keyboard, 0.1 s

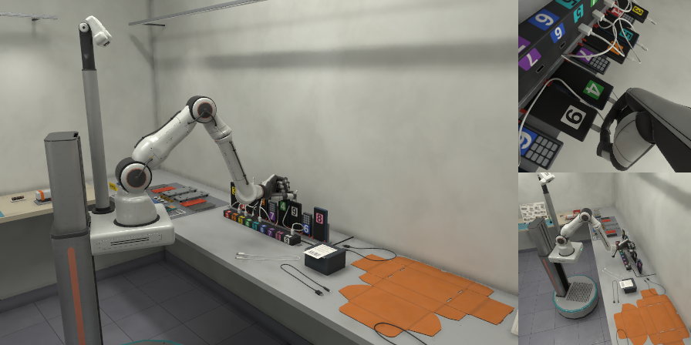R 172 569 1881, 98 15 13, -13 -2 99, 0, tips 23 57 155, 27 74 157, 9 64 89, -15 60 80, -31 59 73. Base. Camera 1538, 0 24 97, 100 1 0

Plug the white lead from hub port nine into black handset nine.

> a1 f1
